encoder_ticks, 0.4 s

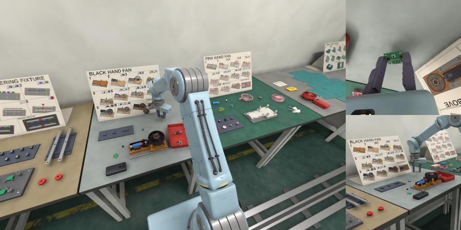R joints 2 41 10 84 -26 65 39, 640 39 40, 0 0 -100, 73 68 0, 31. Torso joints 389. Base. Camera 20 158 585, 71 -24 -66, -32 -95 0
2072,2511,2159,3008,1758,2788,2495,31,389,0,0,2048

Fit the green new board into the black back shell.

1993,2392,2122,3117,1799,2797,2699,26,389,0,0,2048
